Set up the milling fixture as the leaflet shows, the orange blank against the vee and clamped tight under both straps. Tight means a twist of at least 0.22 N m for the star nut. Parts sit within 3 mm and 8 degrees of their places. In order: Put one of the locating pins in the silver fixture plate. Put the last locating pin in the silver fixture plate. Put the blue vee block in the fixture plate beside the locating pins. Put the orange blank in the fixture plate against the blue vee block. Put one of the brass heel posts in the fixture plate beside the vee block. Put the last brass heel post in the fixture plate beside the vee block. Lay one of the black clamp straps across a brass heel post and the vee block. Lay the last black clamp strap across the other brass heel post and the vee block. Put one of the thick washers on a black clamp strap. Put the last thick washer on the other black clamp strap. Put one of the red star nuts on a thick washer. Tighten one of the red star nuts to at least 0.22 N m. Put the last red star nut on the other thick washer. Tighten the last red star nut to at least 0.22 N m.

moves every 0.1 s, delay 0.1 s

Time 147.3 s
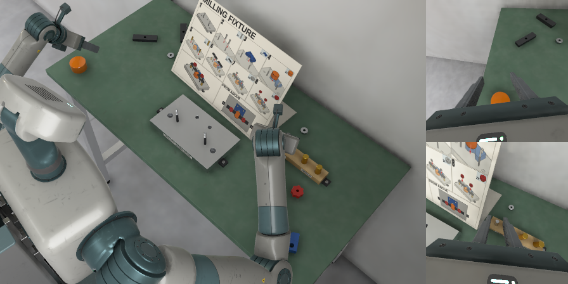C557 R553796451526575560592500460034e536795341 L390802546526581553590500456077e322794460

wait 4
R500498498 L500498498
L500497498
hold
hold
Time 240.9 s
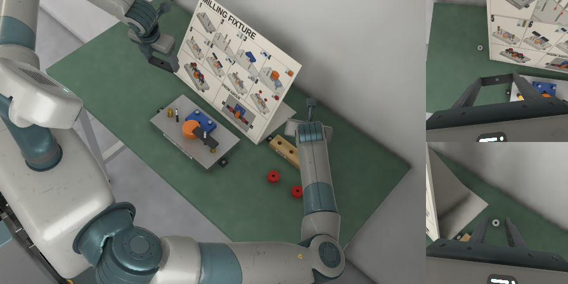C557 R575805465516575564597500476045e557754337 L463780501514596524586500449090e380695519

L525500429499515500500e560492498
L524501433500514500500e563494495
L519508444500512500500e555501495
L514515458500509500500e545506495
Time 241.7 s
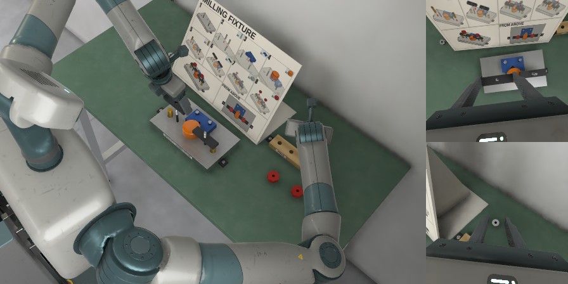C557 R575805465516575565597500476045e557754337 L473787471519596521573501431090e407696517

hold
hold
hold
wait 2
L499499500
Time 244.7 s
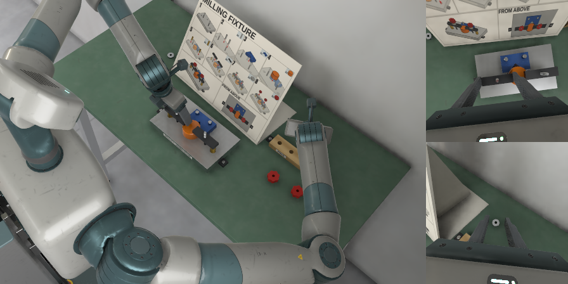C557 R575805465516575565597500476045e557754337 L473799471520596520572499431090e408704518

hold
R500507502500501500500 L500500499500500500511
R500514505
R500519507
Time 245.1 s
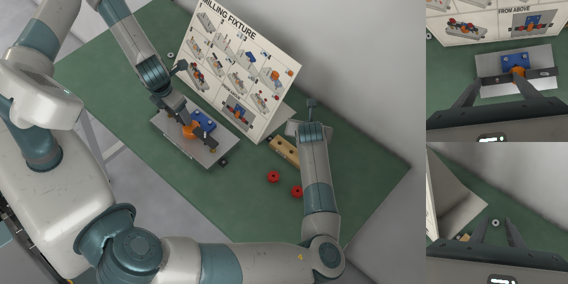C557 R575807466517575564597500475045e557755337 L473799471520596520572500431101e408704517

R500519506 L499498499
R500513504 L498490498
L498480498
R499501500 L496467502
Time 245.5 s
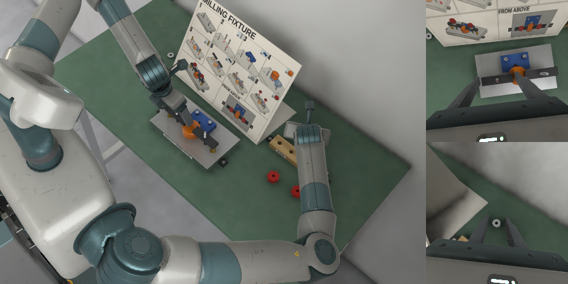C557 R576812468517575564597500475045e555758339 L473797471520596520572499431101e407703518

R499499499500500500460 L494460510501502499490e478473501
R499499499500500500460 L492466529503505497500e458479504
R499499499500500500472 L490479548505507495492e440490506
L488493563506509493500e427504505
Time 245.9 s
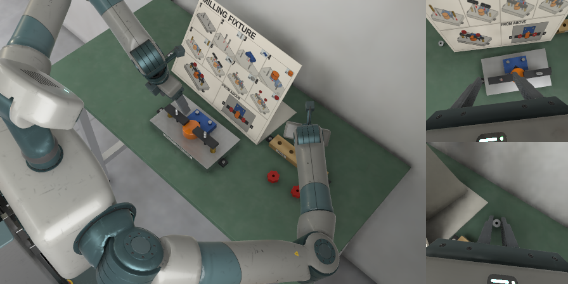C557 R576812468517575564597500475022e555757340 L471787478523595521569499428083e396696519

R499499500 L488499569506510492494e425511501
L488503571507511492500e426514498
L489505571507510492497e431515495
L488508570507510492500e438516492
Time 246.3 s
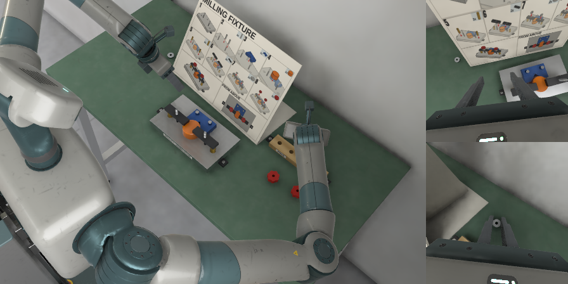C557 R575812468517575564597500475022e555757340 L468787501533591524560499420074e372700519

L489510569507510492484e444516491
L489512568507510491500e453515490
L489515568506510491491e461515490
L489516567506510491500
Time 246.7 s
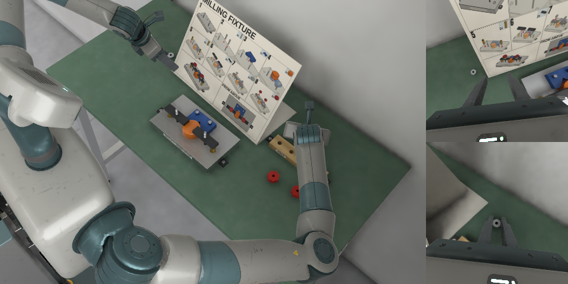C557 R575812468517575564597500475022e555757340 L465792523544586525551499414049e355705516

L490518565506510491497e474517492
L493521556505509492500e486516496
L496525545504507494500
L501525528
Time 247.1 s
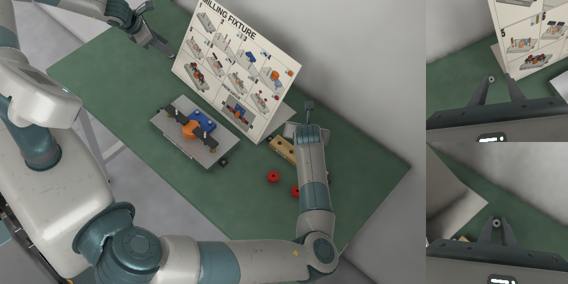C557 R575812468517575564597500475022e555757340 L462799543554581524541499409046e348710514

L503523514
L504515504
hold
hold
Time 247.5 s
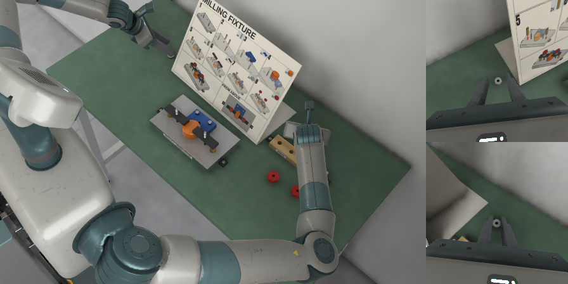C557 R575812468517575564597500475022e555757340 L463805546556580524540499408046e351712515

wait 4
L500498498
hold
hold
R500490499
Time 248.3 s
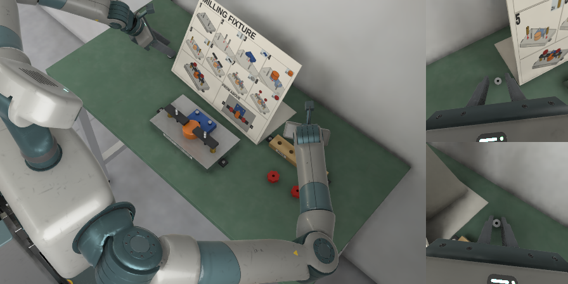C557 R575812468517575564597500475022e555757340 L463805546556580524540500408046e351712515

R500480499
R500466498
R498455497
R491449493
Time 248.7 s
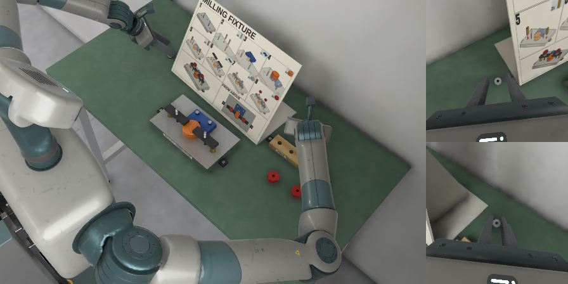C557 R575804468517575564597500475022e557754339 L463805546556580524540500408046e351712515

R483447487500499500500
R470455477500497500500e511481481
R458465469500496500500e509487475
R449475463500495501500e507493471
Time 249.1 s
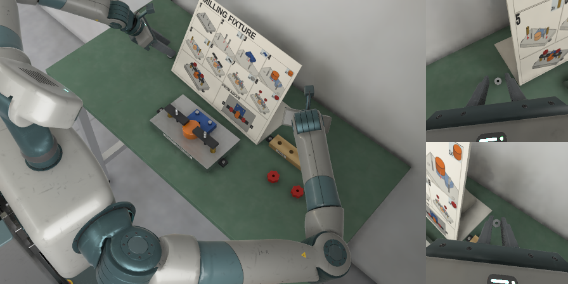C557 R568789463516575565597499477022e560748334 L463805546556580524540500408046e351712515

R444481460500495501500e504498472
R441484462500495501500e502500476
R438487465500495501500e501500482
R435488472500495501500e499503493
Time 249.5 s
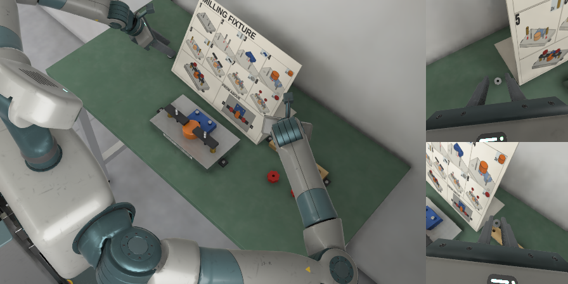C557 R549783451513574566598500482022e561747325 L463805546556580524540500408046e351712515

R432490479499495501500e499505503
R430492487499494500500
R428494494499494500500
R428496501500495500500
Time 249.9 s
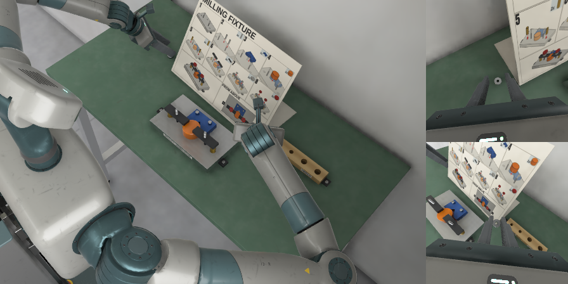C557 R528780446509575566599500487022e560749328 L463805546556580524540500408046e351712515

R428498506500495501500
R430499509500495501500e484514550
R433500510500495500500e482512552
R446507508e483514541
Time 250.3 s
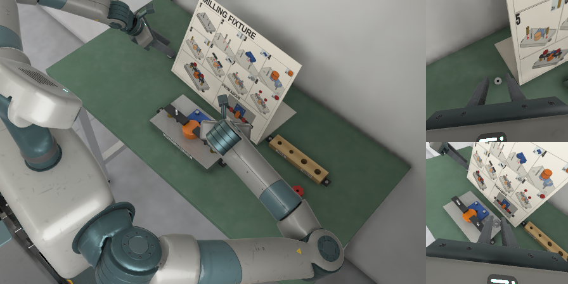C557 R505780449505575566600500493022e556754344 L463805546556580524540500408046e351712515

R460514505500497500500
R477520502
R489519500 L501498498
R497514499
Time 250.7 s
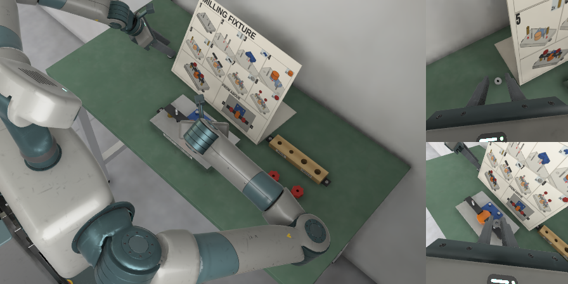C557 R495785451503575566600500495022e552759350 L463805546556580524540500408046e351712515

hold
hold
hold
hold
hold
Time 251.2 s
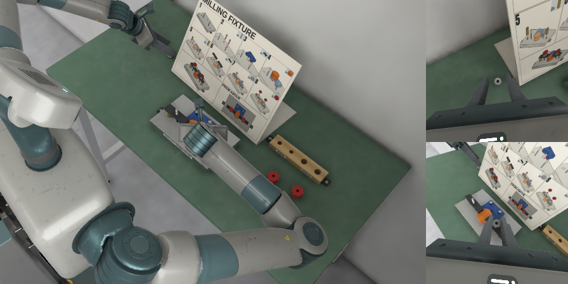C557 R495787451503575566600500495022e551760350 L463805546556580524540500408046e351712515

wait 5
R500501498
R500503498
R500504498
R500504499
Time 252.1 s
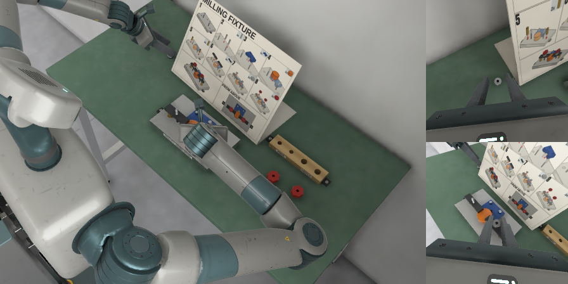C557 R495788451503575566600500495022e551761349 L463805546556580524540500408046e351712515

R500504499
R499505499
R499508498
R499511498
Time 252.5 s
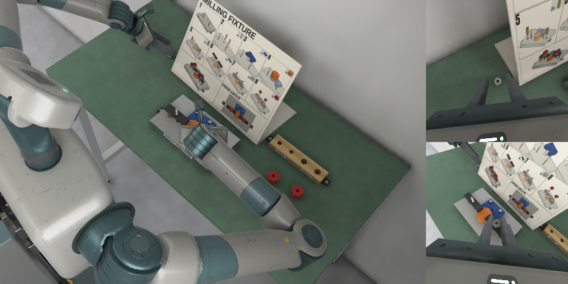C557 R495790451503575566600500495022e550762348 L463805546556580524540500408046e351712515

R500514498
R500515499501500500500
R500511499
R500506499
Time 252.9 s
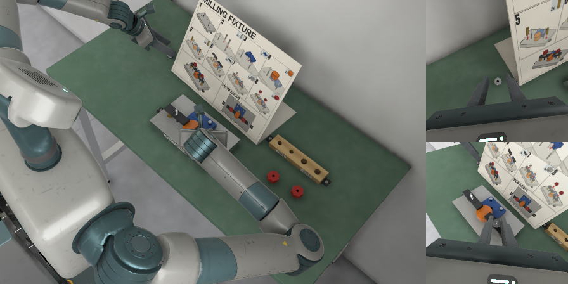C557 R495795451503575566600500495022e549765346 L463805546556580524540500408046e351712515

hold
hold
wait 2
R500499498500500500513 L501507499
L503514499
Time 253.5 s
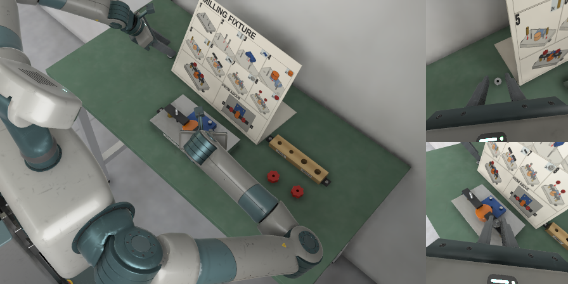C557 R495795451503574567600500495022e549766346 L463805546556580524540500408046e351712515

L504519500501500500500
R500498499 L504519500
R500492497 L503513500
R500483494e505488504
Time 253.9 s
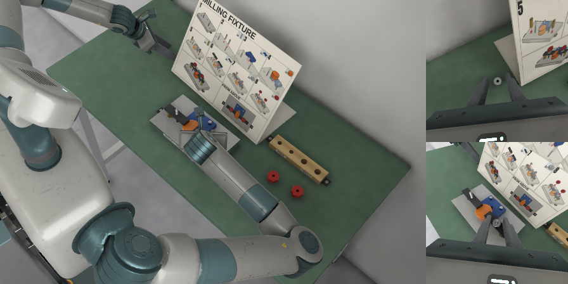C557 R495795451503575567600500495035e549766346 L465811547556579524540500408046e355715516

R501471489499499499500e512478504
R505463484497495499504 L500499499500500500460
R516470479492485497500 L500499499500500500460
R529482476487474496504 L500499498500500500460
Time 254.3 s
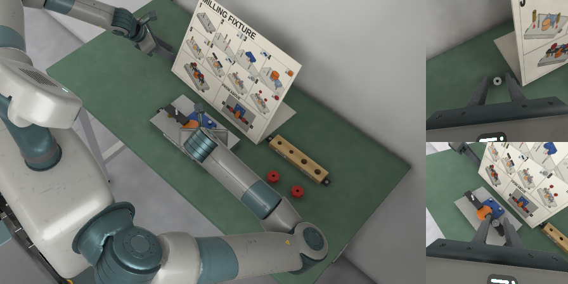C557 R496787448502576566600499498039e554757346 L465812547556579524540500408024e355715516

R539496474483465495500
R545503473482461494500
R547507473482459493500
R548509474483459492503
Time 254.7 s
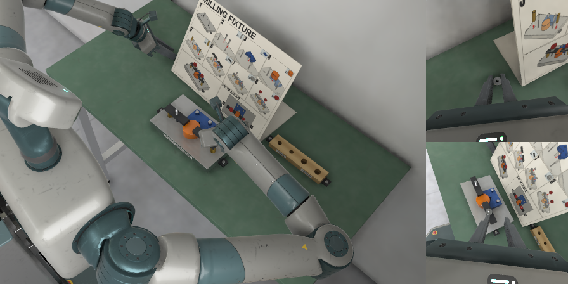C557 R508786440486587548594496534043e563740336 L465812547556579524540500408022e355715516

R548511474484459490500
R549514474485459488507
R550516474487459485500
R551517475488459484504
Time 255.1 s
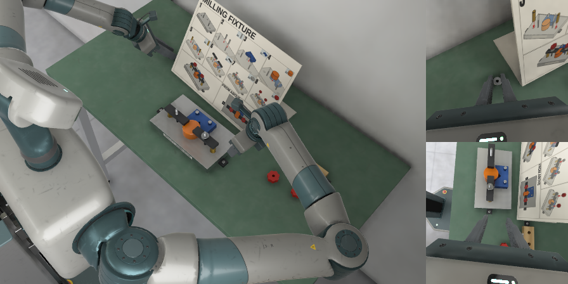C557 R523790432480595524568496573053e565731335 L465812547556579524540500408022e355715516

R552518476489459482500
R551519477490461482500
R543524480492467485500
R533528485494475488500
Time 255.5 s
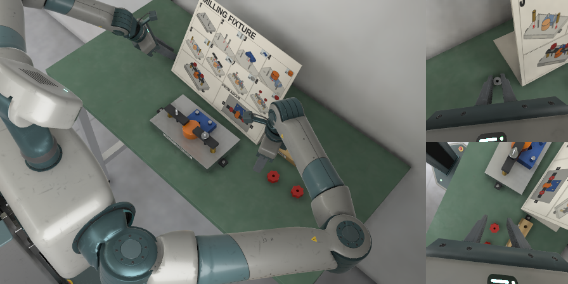C557 R540796424492599506529497596057e565728337 L465812547556579524540500408022e355715516

R520528490496485493500
R509523495498492496500
R503514497
R501507499
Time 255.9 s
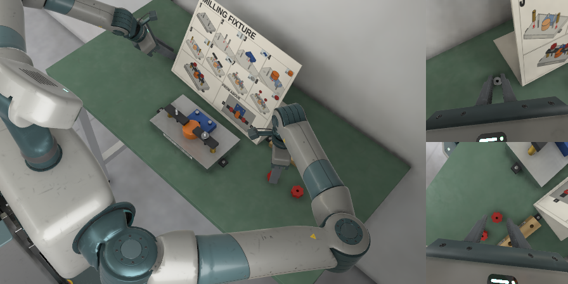C557 R546804421499600500512500599057e564730338 L465812547556579524540500408022e355715516

hold
hold
hold
L500490499
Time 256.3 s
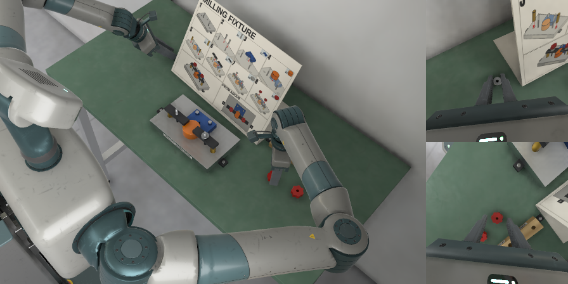C557 R547806421499600500511500599057e564730338 L465812547556579524540500408022e355715516

L500480499
L500465499e494487499
L500455496e489484497
L502448488500502500500e488482495
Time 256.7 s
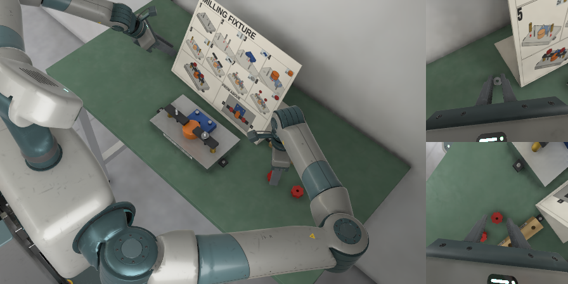C557 R546806422499600500511500599057e564730338 L465804547556579525540500408022e352712515

L503447477500505500500e487484495
L506454461500510500500e487486495
L508463447500514500500
L509473436500516500500
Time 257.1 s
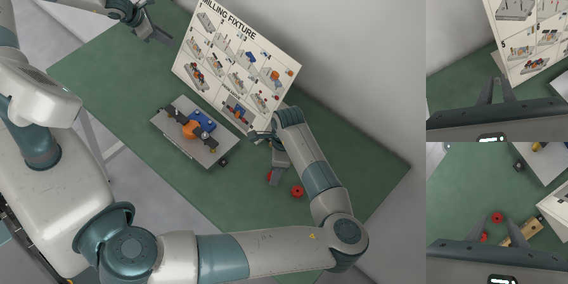C557 R546806421499600500511500599057e564730338 L466789537558579520532501405022e347708513

L510479430500517500500
L510483427499518500500
L510485426499518500500e507493503
L510487426499519500500
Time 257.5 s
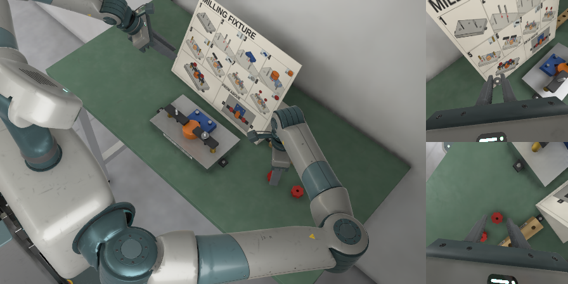C557 R546806421499600500511500599057e564730338 L469783515560579509514501401022e346707513

L510490426500519500500
L510493425500519500500
L509495425499518500500e524495508
L509496426499518500500e529495509
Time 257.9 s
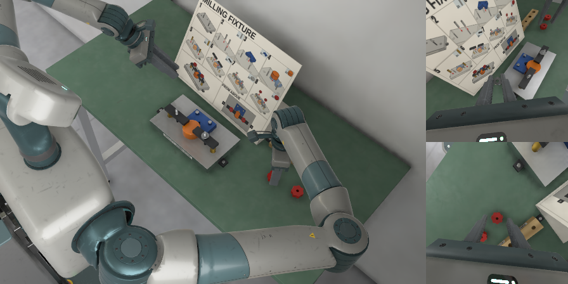C557 R546806421499600500511500599057e564730338 L472780492561579497493501400022e352705515

L508499430499517500500e534493509
L507506442500514500500e533498509
L505514458500510500500
L502519475499506500500
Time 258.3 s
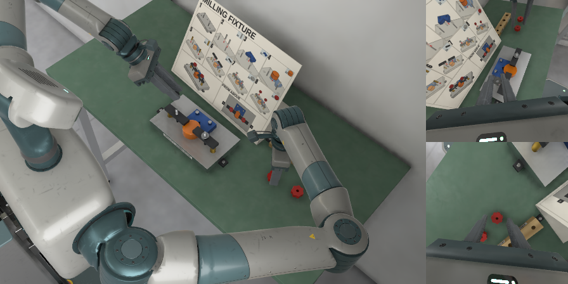C557 R547806421499600500511500599057e564730338 L474782472559579487477501403022e361704517

L501519488
L500514495
hold
hold
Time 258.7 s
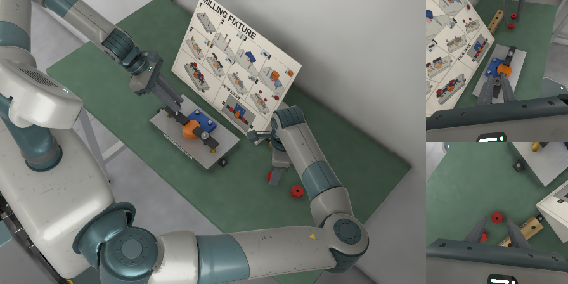C557 R546806421499600500511500599057e564730338 L475787470559579484475499403022e364707518

hold
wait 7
L498501498501500500500
L498503498
L498504498
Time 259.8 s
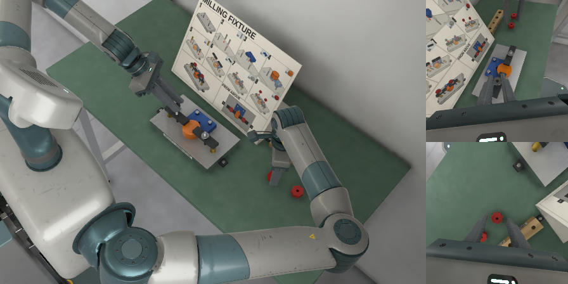C557 R547806421499600500511500599057e564730338 L474788469559579485475500403022e364708518

L498504499
L499504499
L499505499
L500508499
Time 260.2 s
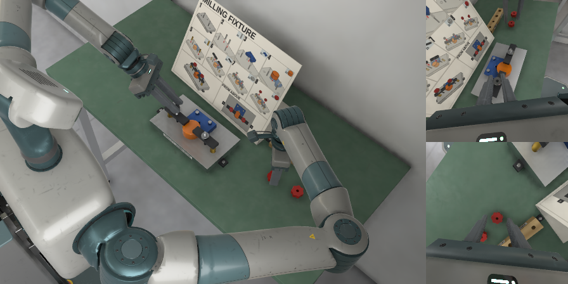C557 R546806421499600500511500599057e564730338 L474790470559579485475500403022e364709518

L500511498
L500515499
L500515499
L499511499
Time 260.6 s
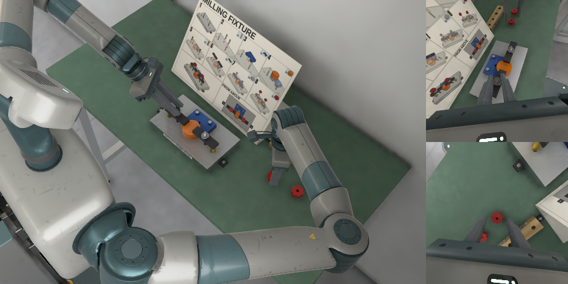C557 R547806421499600500511500599057e564730338 L474794470559579485475500403022e365711518

hold
L499501498
hold
hold
hold
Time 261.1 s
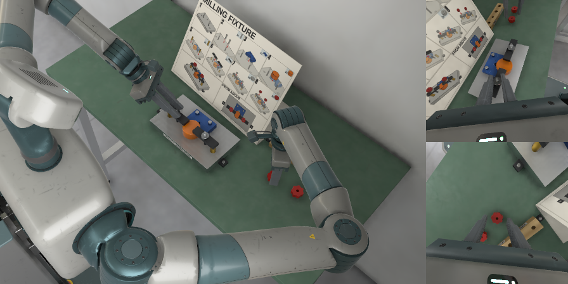C557 R546806421499600500511500599057e564730338 L474796469559579485475500403022e365712518

R500507499500500499500 L500499499500500500513
R500514499
R499519498
R499519499 L499498499
R499513499 L497491499
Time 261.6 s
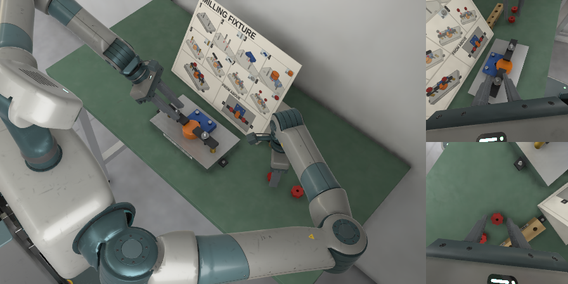C557 R547810421500600500511500599057e564733338 L474796470559579485475500403035e365712518

R500507499e498505502 L494481500e493487498
Re500499502 L490468505500498500500e484481497
R500500498500500500460 L486459512500496500504e472478493
R499499499500500500460 L482461529500490499500e460485488
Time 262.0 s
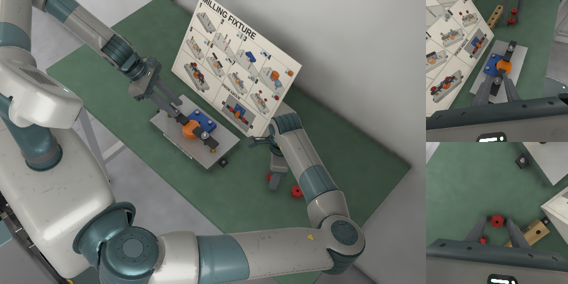C557 R547813421500600500511500599056e564734339 L472789471559579485476500403035e360708517

R499499499500500500460 L478469546500483499500
R499499500500500500490 L476479560501478499503
R500499499500500500490 L475484567500475499506
R500499499500500500490 L475487570500474499500
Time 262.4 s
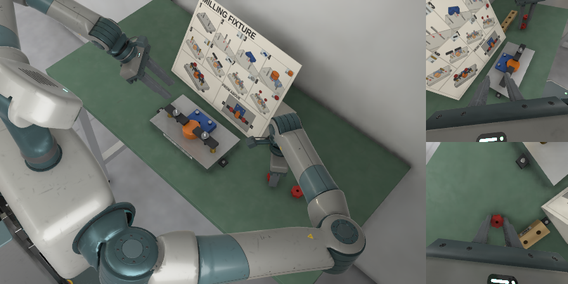C557 R546813421500600500511500599034e564733339 L466780485562579496494500400045e343707512

L474489571500473499500
L474490571501473499500
L473492571501472500500
L472494571501473500500
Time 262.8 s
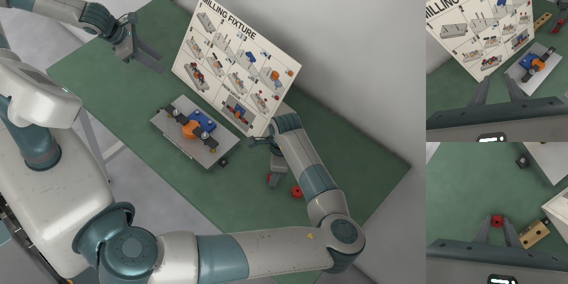C557 R546813421500600500511500599034e564733339 L458776508561578514523500403045e332710506

L472497572501472500509
L472499572501473499500
L472500571502473499503
L471502570502473499500
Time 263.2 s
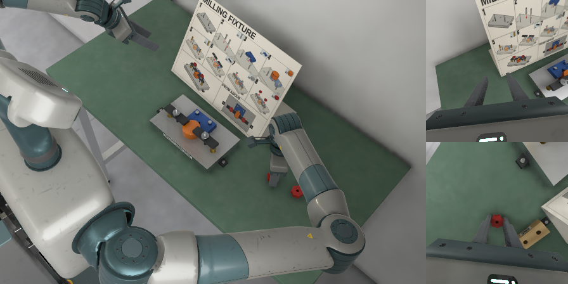C557 R546813421500600500511500599034e564733339 L449776532554578532551500414057e328711504

L471503569502473500500
L473503565501474500500
Re500501501 L476503557501477500503e511495507
L481502544501482499500
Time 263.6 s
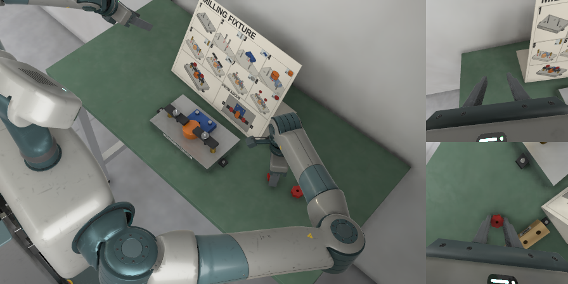C557 R546813421500600500511500599034e564733339 L440777554543577547573500432060e329711505

L486501531502488500500
L491500518501493500500
hold
hold
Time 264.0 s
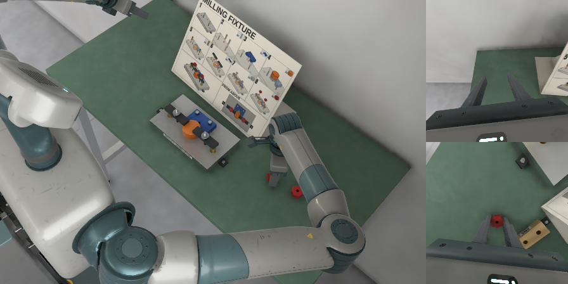C557 R546813421500600500511500599034e564733339 L436778565537577553582500443060e331710506

hold
hold
R500490499
R500480499
R500465499
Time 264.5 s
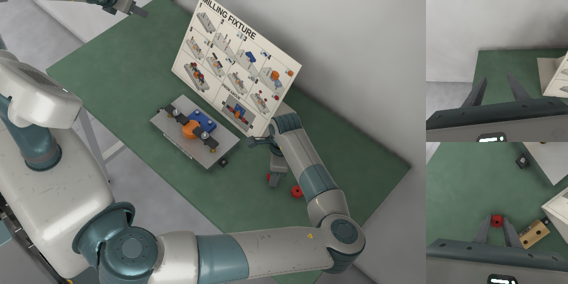C557 R546812421500600500511500599034e564732339 L436778565536577553582500443060e331710506

R498455500500499500500
R490448504500496500500
R481447510500492500500
R467455520500485500500
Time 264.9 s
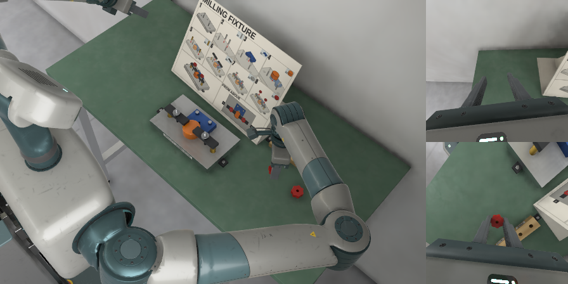C557 R545798422500600500509500600034e565725340 L436778565536577553582500443060e331710506

R455466528500480500500
R446475533500476500500
R442480535500474500500
R441483536500473501500
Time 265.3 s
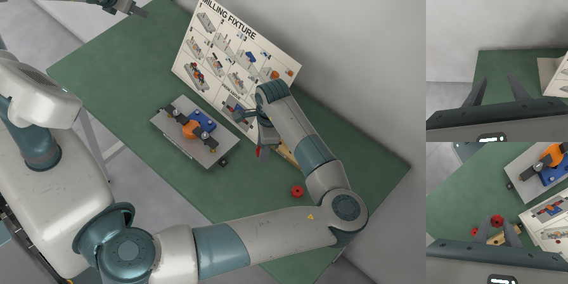C557 R531787432500600500487500599034e562720354 L436778565536577553582500443060e331710506

R441485536500473501500
R441488536500473501500
R440489537501474500500
R439492537501473500500
